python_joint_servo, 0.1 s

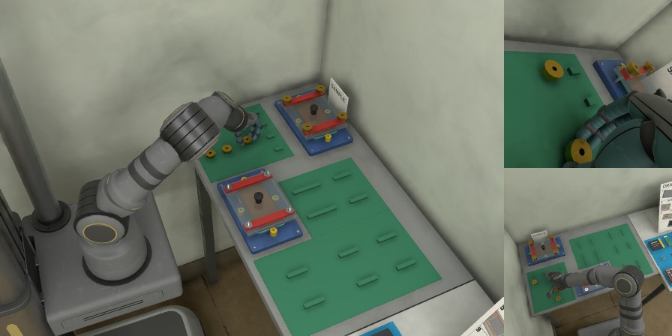R joints 18 41 59 116 -97 32 81, 455 258 816, 0 0 -100, 90 44 0, 23, tips 13 21 105, 18 57 105, 3 57 105. Torso joints 476. Base. Camera 89 -765 1923, 23 62 -75, 94 -35 0
arm.servo_j([0.312, 0.724, 1.035, 2.019, -1.696, 0.551, 1.416])
arm.gripper.move(0.023)
arm.move_thumb(0.013, 0.021, 0.105)
arm.move_index(0.018, 0.057, 0.105)
arm.move_middle(0.003, 0.057, 0.105)
torso.move(0.476)
base.move(0.000, 0.000, 0.000)

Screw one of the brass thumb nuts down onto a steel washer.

arm.gripper.move(0.016)
arm.move_thumb(0.013, 0.025, 0.105)
arm.move_index(0.018, 0.054, 0.105)
arm.move_middle(0.004, 0.053, 0.105)
